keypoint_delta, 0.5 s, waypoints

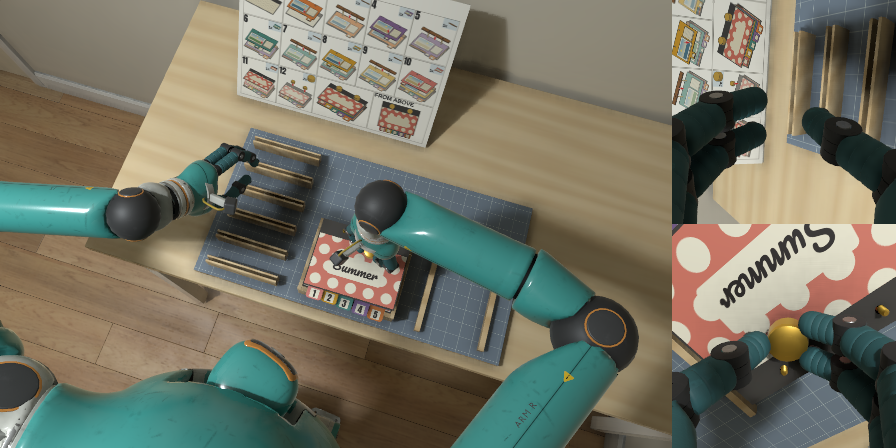R 60 922 243, 1 100 1, -63 0 78, 16, tips 0 -17 145, 12 17 147, -12 16 147. L -160 864 371, 53 64 56, -19 73 -66, 20, tips 0 19 146, 12 -18 147, -12 -18 147. Base. Camera 1839, 0 95 30, 100 0 0

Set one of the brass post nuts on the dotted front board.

R526504517491501511510501488t500508497i500494497m500493498 L500500500500500500500500500t500501500i500500500m500500500 B500500500
